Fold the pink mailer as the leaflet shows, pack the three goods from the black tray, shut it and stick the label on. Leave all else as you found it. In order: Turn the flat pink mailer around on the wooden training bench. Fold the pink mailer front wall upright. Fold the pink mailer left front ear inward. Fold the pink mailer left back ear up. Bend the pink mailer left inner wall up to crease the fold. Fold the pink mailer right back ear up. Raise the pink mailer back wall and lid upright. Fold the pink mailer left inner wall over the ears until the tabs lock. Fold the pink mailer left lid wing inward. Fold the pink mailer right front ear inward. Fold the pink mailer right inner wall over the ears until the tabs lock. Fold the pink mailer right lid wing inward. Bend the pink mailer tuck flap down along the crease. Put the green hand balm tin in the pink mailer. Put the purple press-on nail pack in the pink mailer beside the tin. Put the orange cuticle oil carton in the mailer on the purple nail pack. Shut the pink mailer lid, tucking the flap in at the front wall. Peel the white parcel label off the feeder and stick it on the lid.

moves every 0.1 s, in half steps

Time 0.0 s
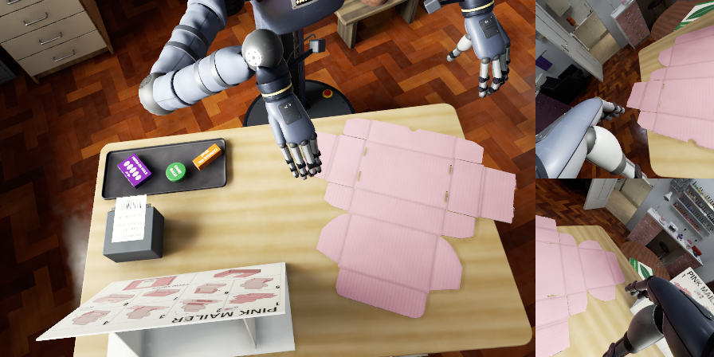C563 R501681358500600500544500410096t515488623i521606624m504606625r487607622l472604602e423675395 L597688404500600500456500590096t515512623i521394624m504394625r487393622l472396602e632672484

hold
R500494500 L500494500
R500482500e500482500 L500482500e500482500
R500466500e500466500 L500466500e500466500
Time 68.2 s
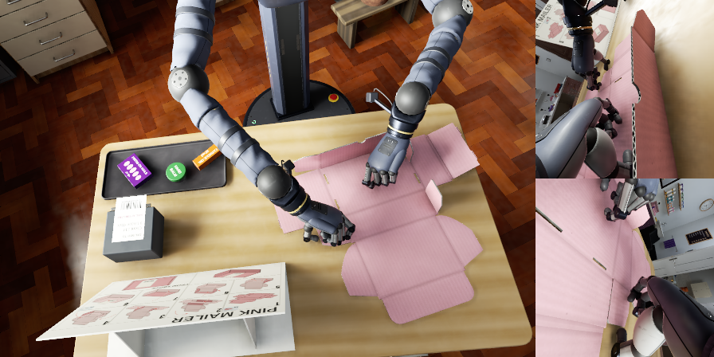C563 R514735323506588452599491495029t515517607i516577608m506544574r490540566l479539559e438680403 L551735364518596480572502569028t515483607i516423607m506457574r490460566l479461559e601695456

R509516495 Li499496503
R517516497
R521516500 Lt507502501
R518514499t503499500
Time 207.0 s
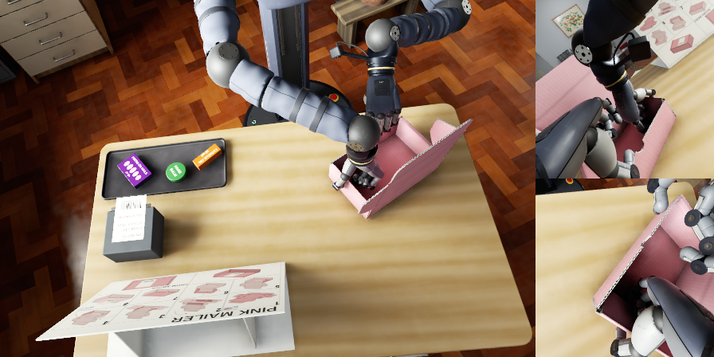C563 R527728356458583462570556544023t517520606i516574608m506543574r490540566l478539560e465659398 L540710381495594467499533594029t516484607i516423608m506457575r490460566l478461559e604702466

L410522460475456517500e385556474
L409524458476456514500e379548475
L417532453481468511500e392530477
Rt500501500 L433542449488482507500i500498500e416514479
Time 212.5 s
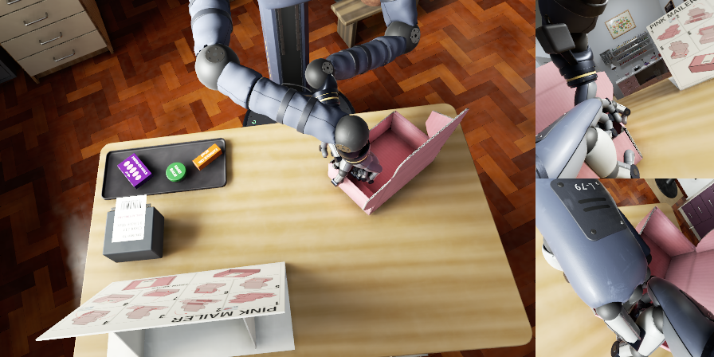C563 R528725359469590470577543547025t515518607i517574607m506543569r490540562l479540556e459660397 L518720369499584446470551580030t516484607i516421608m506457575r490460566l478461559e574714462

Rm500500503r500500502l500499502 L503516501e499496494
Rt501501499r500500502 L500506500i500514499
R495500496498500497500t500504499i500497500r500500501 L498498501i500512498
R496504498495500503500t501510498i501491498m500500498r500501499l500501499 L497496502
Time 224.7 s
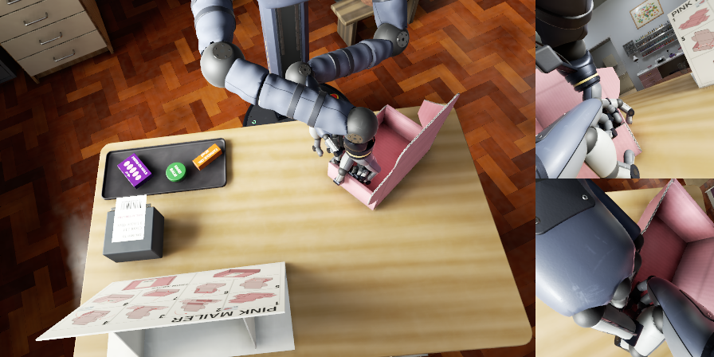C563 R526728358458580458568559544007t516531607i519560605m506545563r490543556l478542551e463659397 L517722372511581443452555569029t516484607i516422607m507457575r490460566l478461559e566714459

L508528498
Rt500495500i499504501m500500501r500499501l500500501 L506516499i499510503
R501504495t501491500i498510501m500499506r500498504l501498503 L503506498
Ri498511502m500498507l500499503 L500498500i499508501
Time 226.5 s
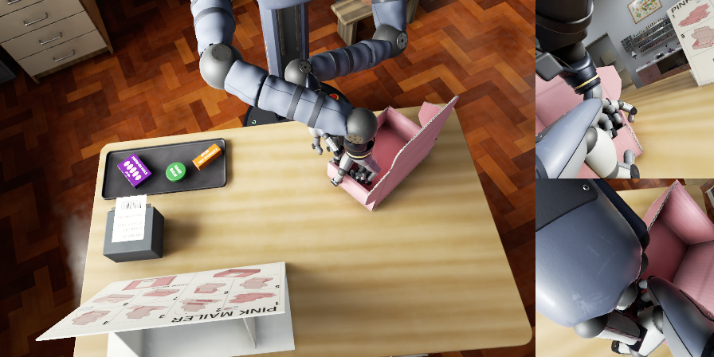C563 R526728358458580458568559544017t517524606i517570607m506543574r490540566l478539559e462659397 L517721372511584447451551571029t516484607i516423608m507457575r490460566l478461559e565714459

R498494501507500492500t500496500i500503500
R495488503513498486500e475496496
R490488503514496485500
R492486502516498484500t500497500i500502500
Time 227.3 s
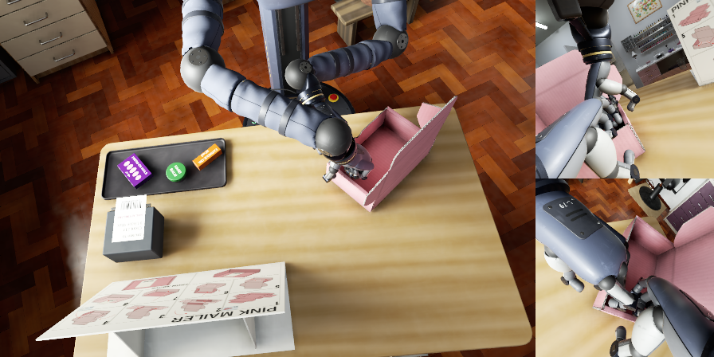C563 R524719360477596483584528546025t517519606i517574607m506543574r490540566l478539559e451659396 L517721372511584447451551571029t516484607i516423608m507457575r490460566l478461559e565714459

R485460506517528478500 L517474513502506508500e530496504
R486462504516530479500t499498500i499503500 L535452524504512514500e553496508
R485462490516536484500 L552450534503510510500e560500516
R481464476519542484500 L560464539505506501500e558500520
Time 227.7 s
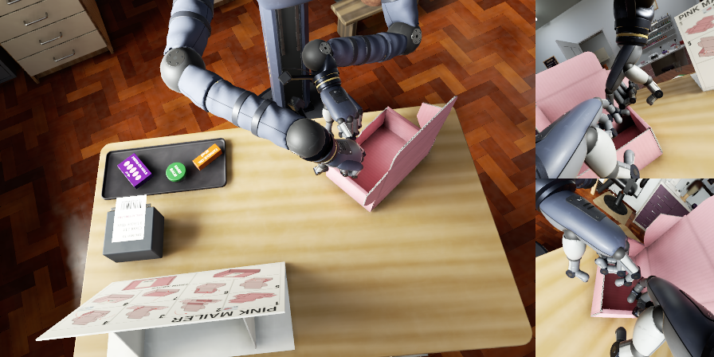C563 R521710360489599499596510525028t516517606i516577607m506543574r490540566l478539559e441659397 L525712378502586448453547575029t516484607i516423608m507457575r490460566l478461559e575714461

R477464469519546484500 L555480526512514493500e560490511
R475466468517546485500t500499500 L547490510522526487500
R476466467520546486500 L544494500526530485500
R478470466522544487500e474490503 L544496500529532486500
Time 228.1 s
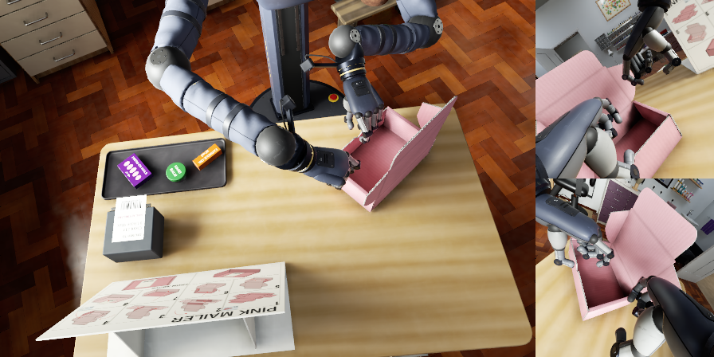C563 R516703353503599516600498491028t516517607i516577607m506543574r490540566l478539559e433659398 L536710381502593462472537589029t516484607i516423608m507457575r490460566l478461559e588710462

R481478463526542489500e488494503 L543496503529532486500
R483482459529540490500e501504502 L543496503526532485500
R486488460532538488500e513504495 L542496501526532485500
R485490458533538490500 L542500501528532484500
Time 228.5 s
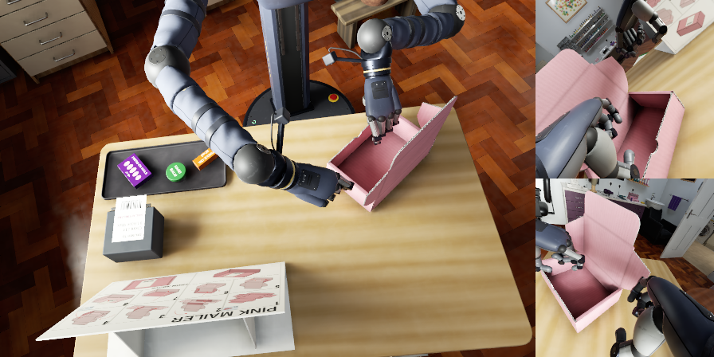C563 R513699345519592535592496461029t516517607i516577607m506543574r490540566l478539559e432659398 L545710382507598481499519598029t516484607i516423608m507457575r490460566l478461559e599701461

R485490458533538490500 L539518496523534480500
R491490461532536488500 L536538491518536476500
R512496470529534483500 L532550488515536475500
R534502478527534475500 L528556488512532477500
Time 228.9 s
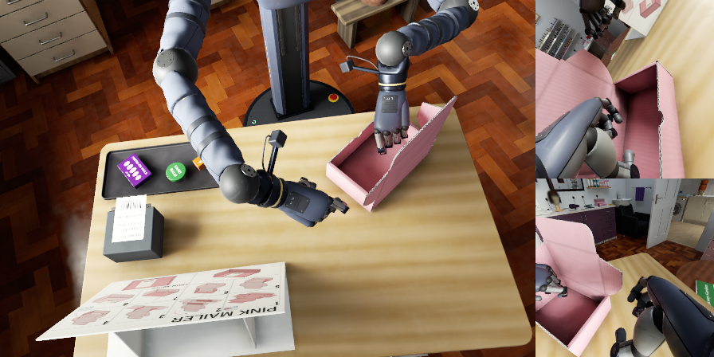C563 R514697338541578548577499437029t516517607i516577607m506543574r490540566l478539559e436660398 L553718381521597491527503596029t516484607i516423608m507457575r490460566l478461559e606696461

R546506483528534472500 L517572490506520487500
R547506485527534471500 L506584490
R546506483525534472500 L500570496
R542506485524532474500 L497542499
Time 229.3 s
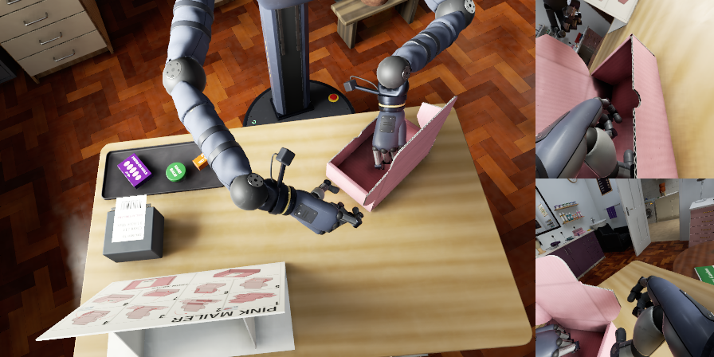C563 R525697334568556548559499419029t516517607i516577607m506543574r490540566l478539559e439668399 L555733379524597492533500594029t516484607i516423608m507457575r490460566l478461559e605699464

R525504492516520484500 L498530501
L500528500
L501534502
R501502497 L501544502
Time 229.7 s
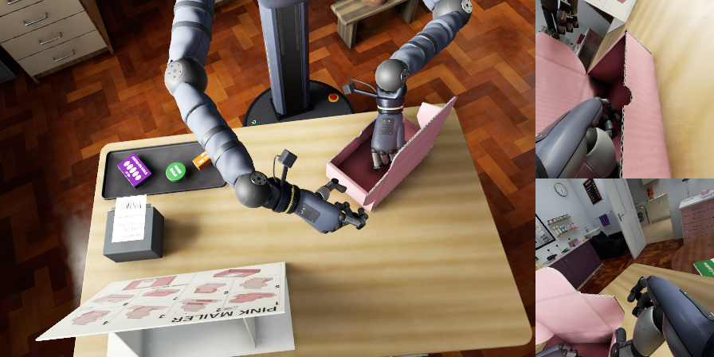C563 R527696334573551546554500416029t516517607i516577607m506543574r490540566l478539559e439671400 L555735379524597490533502595028t514483606i516422607m507457575r490460566l478461559e605701465

L503546501
hold
Lt503501501
hold
Lt504502501i500501502
hold
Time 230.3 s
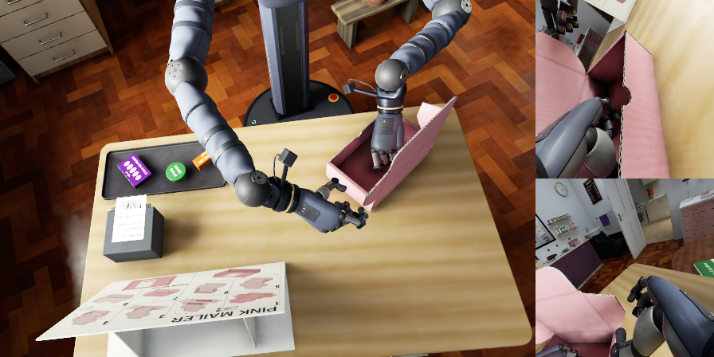C563 R528697335573551546554500416029t516517607i516577607m506543574r490540566l478539559e439671400 L554735379524597490533502595028t514483606i516422607m507457575r490460566l478461559e604701465

R503506489
R504508486 Lt505502501
R504508484 Li500500502
R504508486
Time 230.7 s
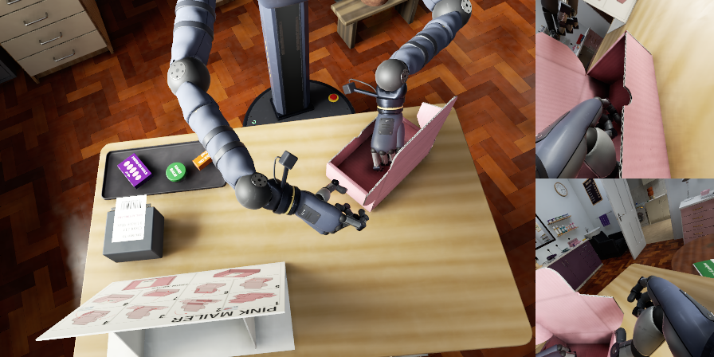C563 R528697333573551546554500416029t516517607i516577607m506543574r490540566l478539559e441671399 L554735379524597490533502594028t514483606i516423607m507457575r490460566l478461559e604701465

R503508489 Lt506502501
hold
Li500500503
Lt507502501
R515510498502502499500
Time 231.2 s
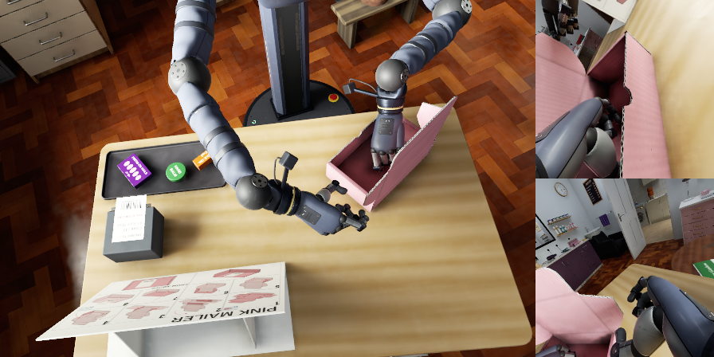C563 R528697333573551546554499416029t516517607i516577607m506543574r490540566l478539559e441671399 L554735379524597490533502594028t515484607i516423607m507457575r490460566l478461559e604701465

R532516507 Lt507502501
R540522521502504499500e489508502
R540524530503506501500 Lt508502501i500499502
R514522540503508501500
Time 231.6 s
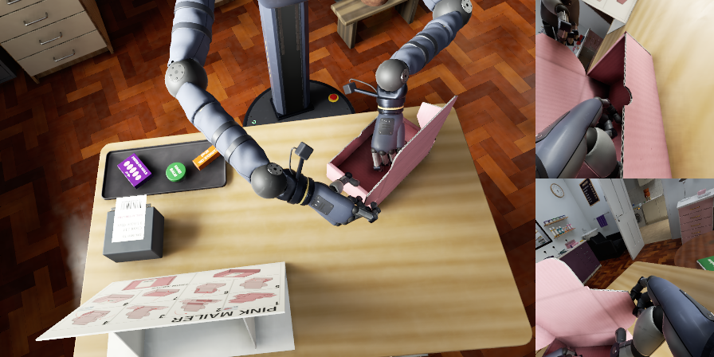C563 R535700339575550543550500413029t516517607i516577607m506544573r490540566l478539559e439673400 L555735379524597490533502594028t515484607i516423607m507457575r490460566l478461559e605701465

R486514552500510500500 Li500498502
R492512570501512502500
R510508573503512501500e434468513
R529508562503512501500e467450499
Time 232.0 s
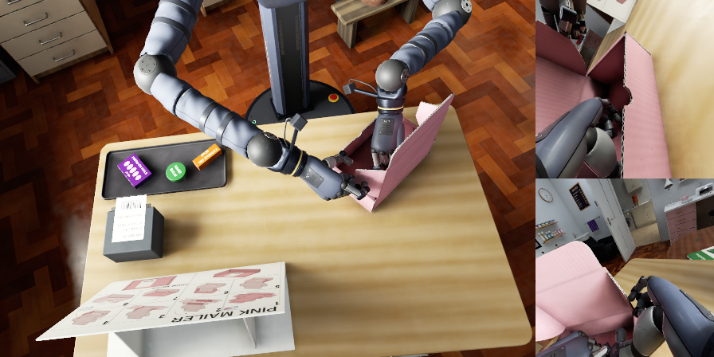C563 R533701353579550535540500409029t516517607i516578607m506543574r490540566l478539559e422670404 L555735379524597490533502594028t515484607i516423607m507457575r490460566l478461559e605701465

R542508548503512501500 Lt508501500i499497502
R549506536502510499500 Lt509502501
R549504520502508499500
R541504504501506502500i500499501
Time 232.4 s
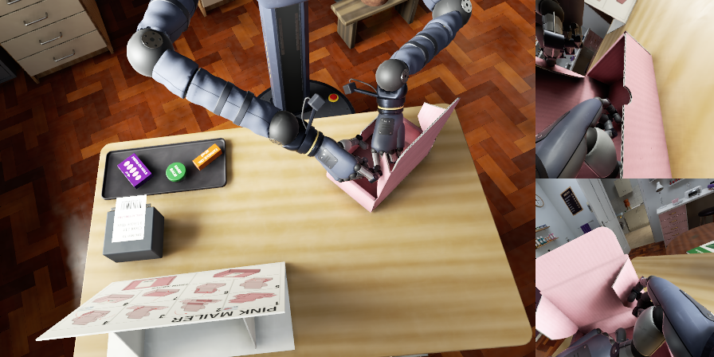C563 R543701361582549529533500406029t516517607i516577607m506543574r490540566l478539559e427649399 L555735379524597490533502594028t515483607i516423607m507457575r490460566l478461559e605701465

R537504492501508502500e575414489
R544506479501510502500
R554506466499514503500 Lt509502501
R546504468498510501500
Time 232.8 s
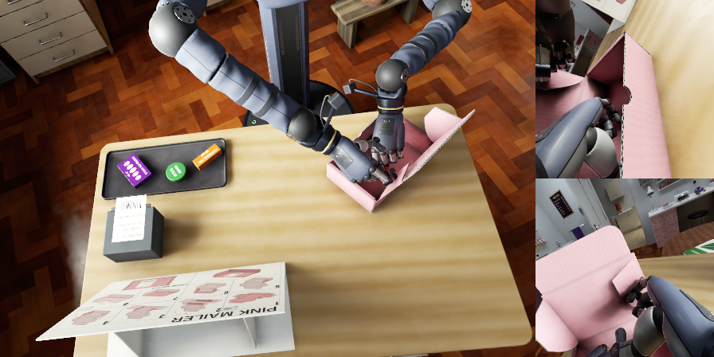C563 R552701358584550522525500403028t516517607i516576608m506543574r490540566l478539559e445635397 L555735379524597490534502594028t515483607i516423607m507457575r490460566l478461559e605701465

R526502480 Lt510502501
Ri500501500 Lt510503501
Ri500502500
Li500498503
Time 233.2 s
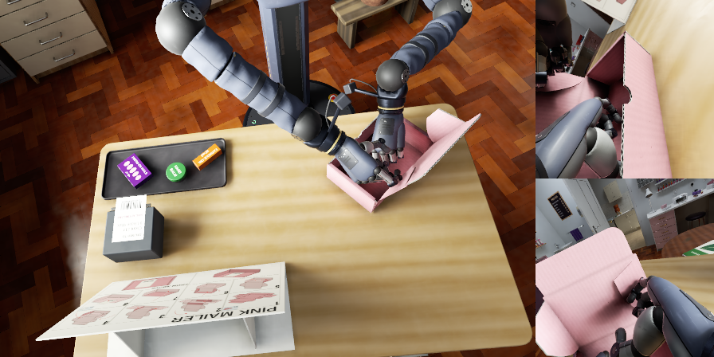C563 R553701357584550521524500403028t516517607i516575607m506543574r490540566l478539559e448634397 L555735379524597490534502594028t516483607i516423607m507457575r490460566l478461559e605701465

R506504490501500502500i500503500 Li499497503
hold
Ri499504500 Lt510503501
hold
Ri499504501 Lt510504501
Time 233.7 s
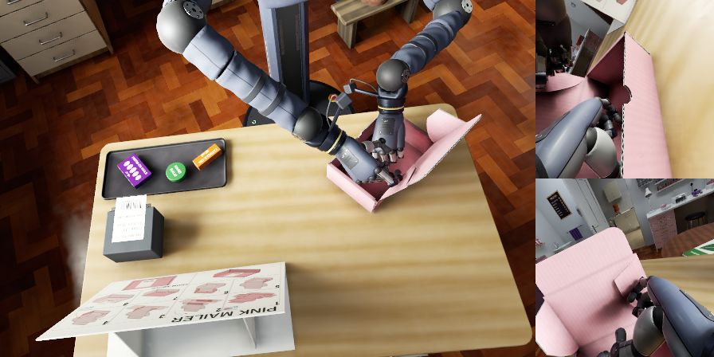C563 R553701357584550521524500403028t516517607i516577607m506543574r490540566l478539559e449633397 L555735379524597490534502594028t516483607i516423607m507457575r490460566l478461559e605701465

hold
hold
Lt509504501
hold
hold
Ri500503500
hold
hold
Lt508504501i499496503
hold
Li499495502
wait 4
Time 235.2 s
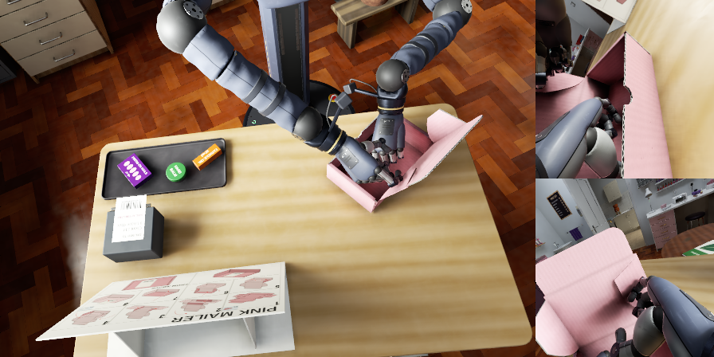C563 R553701357584550521524500403029t516517607i516577607m506543574r490540566l478539559e449633397 L555735378524597490534501594028t516484607i516423607m507457575r490460566l478461559e605701465

Lt507504501
R482506501500494500500e462516499
R454506517502486499500e410542501 Li499494502
R446506515502484499500e393564507
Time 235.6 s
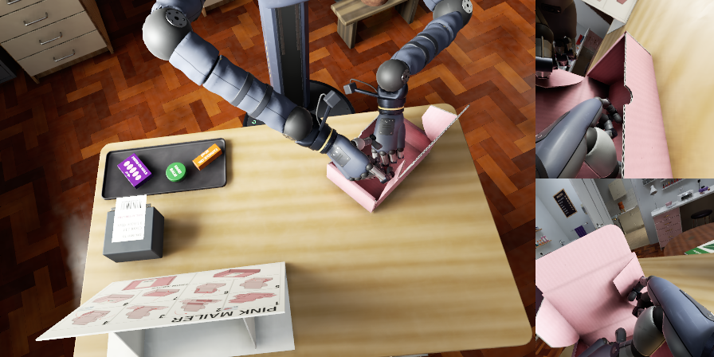C563 R547701361583549526530500405030t516517607i516579608m506543574r490540566l478539559e440637397 L555735378524597490533501594029t516484607i516423607m507457575r490460566l478461559e604701464

R452504498502486499500i499500500e401594513
R458504483501490502500e411618522
R456506468499492503500e429626530 Li499494503
R455506454500486500500i500499500e462614529
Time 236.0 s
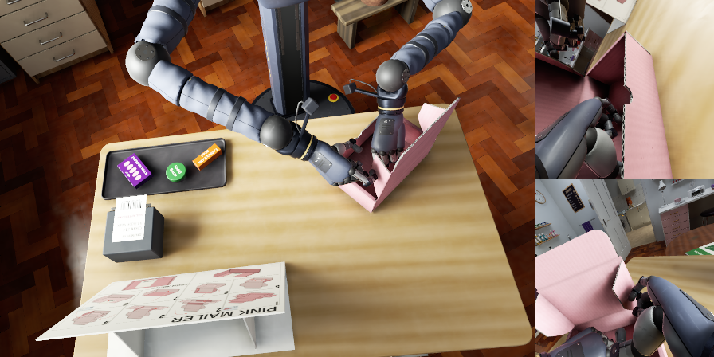C563 R537701358580551532538500407030t516517607i516579608m506543574r490540566l478539559e422659401 L555735378524597490533501594029t516483607i516422607m507457575r490460566l478461559e605701465

R456502445500484500500i500498500e487582521
R461486453486484504500
R467470466471486510500
R468462472466486513500
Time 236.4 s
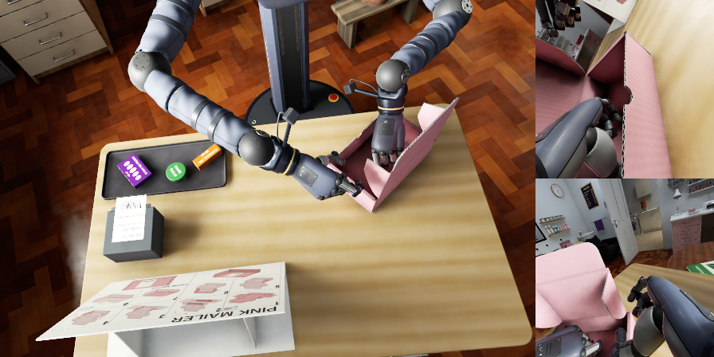C563 R527696350573559533548489413029t516517607i516578608m506543574r490540566l478539559e419668404 L555735378524597490533502594029t516484607i516423607m507457575r490460566l478461559e605701465

R467460475467486515500
R466462473467486515500 Lt506504502
R469468474469486514500
R482482481479490508500
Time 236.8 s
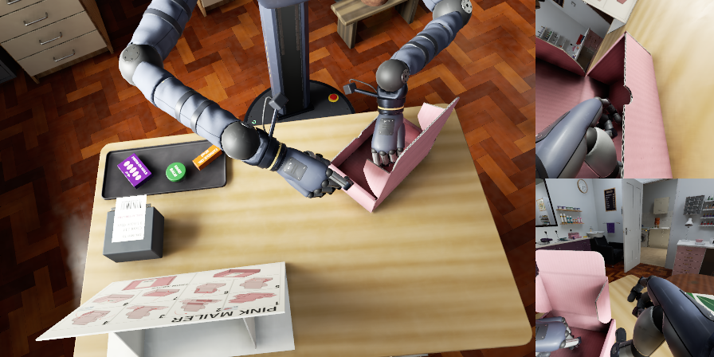C563 R519688346564573524558475423029t516517607i516577608m506543574r490540566l478539559e415663405 L555735378524597490533502594029t515484607i516423607m507457575r490460566l478461559e605701465

hold
hold
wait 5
Rt501499501i500501502
Rt502495508i499507510 Lt506504502
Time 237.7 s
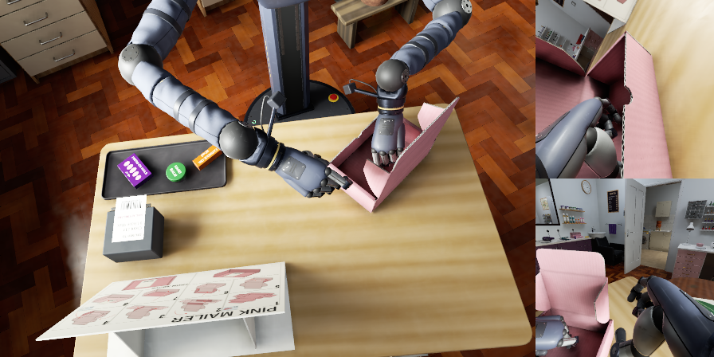C563 R519688346563574523559473424030t516516607i516578609m506543574r490540566l478539559e415663405 L555735378524597490533502594029t515484607i516423607m507457575r490460566l478461559e605701465

Rt502487515i498517516
Rt498478515i499522513
Rt497478509i501517507
Rt499484502
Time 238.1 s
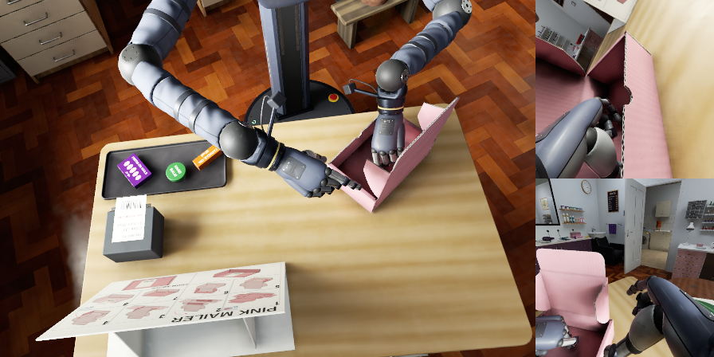C563 R519688346563574523559473424065t515493624i515602624m506543574r490540566l478539559e415663405 L555735378524597490533502594029t515483607i516423607m507457575r490460566l478461559e605701465

Rt500493499i501505499
Rt500497499i500503499
Lt505504502
hold
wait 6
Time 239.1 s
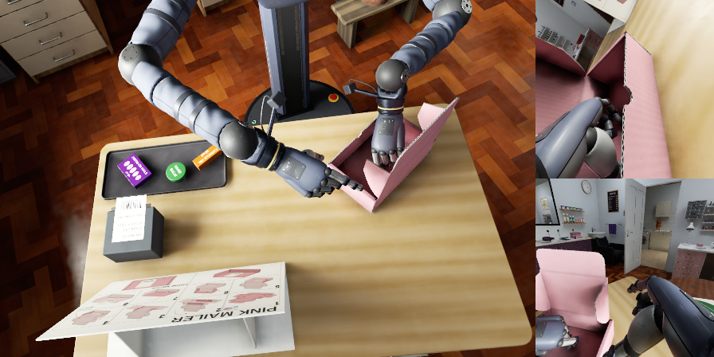C563 R519688346563574523559473424072t515488623i515606623m506543574r490540566l478539559e415663405 L555735378524597490533502594029t515483607i516423607m507457575r490460566l478461559e604701465

R510484490496500500500t500510502i500490502
R517462485489498502500t500518502i500481502
R520452483487498501500e509472492
R519454482488498500500t500512500i500487500e511470491
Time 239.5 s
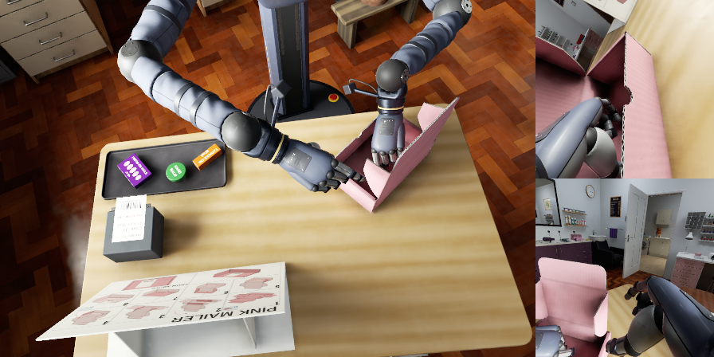C563 R522679345563576518560468427046t515504625i515588625m506543574r490540566l478539559e417660404 L555735378524597490533502594029t515483607i516423607m507457575r490460566l478461559e604701465

R519454482487498501500t500510500i500488500
R519456482487498501500t500513500i500488500
R519454482487498501500t500502500i500499500
R520456483488498500500t500510499i500492499m500500499r500500499
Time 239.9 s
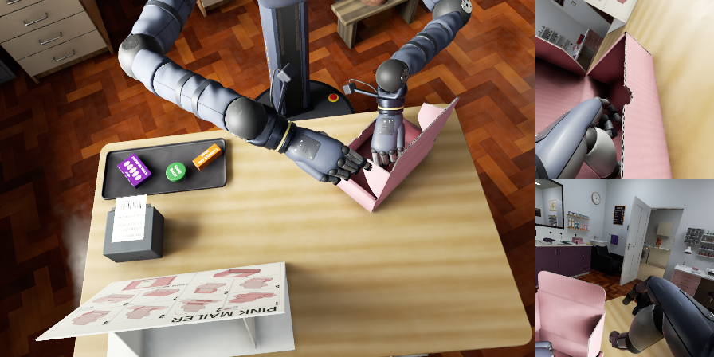C563 R526667342562578511561460432032t515514625i515579625m506543574r490540566l478539559e420654402 L555735378524597490533502594029t515483607i516423607m507457575r490460566l478461559e604701465

R524460486488498500500t500500499i500497500m500501500r500499500 Lt504504503
R530470492488500500500t500503500m500501500
R542480501490502499500t500503500i500496500m500500501
R551490508492502498500t501517498i502484497m500499498r500501498l501500498e518480492
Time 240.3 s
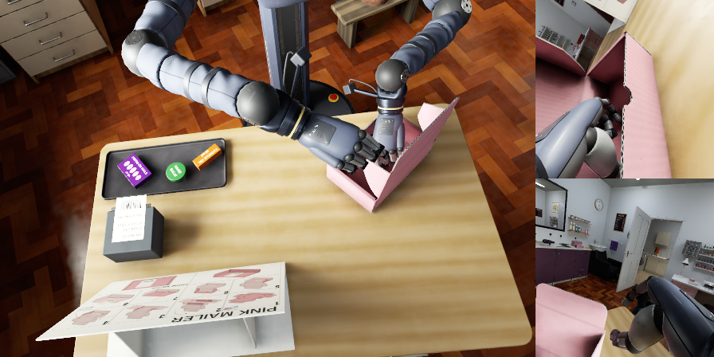C563 R533660343563578504561454435025t515518624i515573625m506544574r490540566l478539559e424650400 L555735379524597490533502594029t515483607i516422608m507457575r490460566l478461559e604701465

R553494508494502497500t500503500i500497500m500499500r500501500l501500500e519482493
R553496508493502495500t500498500i500505500e522478494
R553494508491502496500i498510502e524478493 Le501508509
R552494509492502498500e528476493
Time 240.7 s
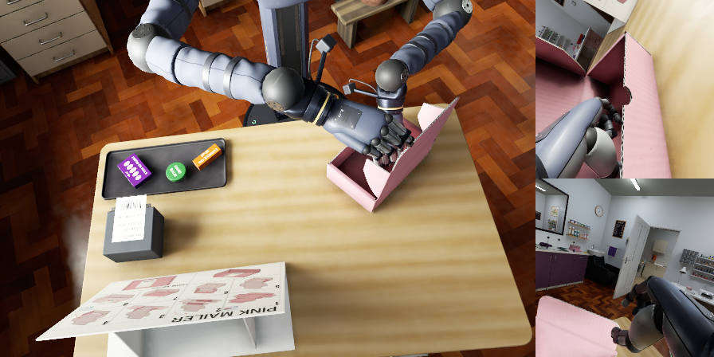C563 R545657347565576498559448438024t515520624i515574625m506543574r490540566l479540559e429646399 L555735379524597490533502594029t515483607i516422608m507457575r490460566l478461559e605701464

R553494508494502497500 Lt504505503
R548500507494502497500t500505500i500495499
R531520501t500509500i500492499
R510540494t500510500
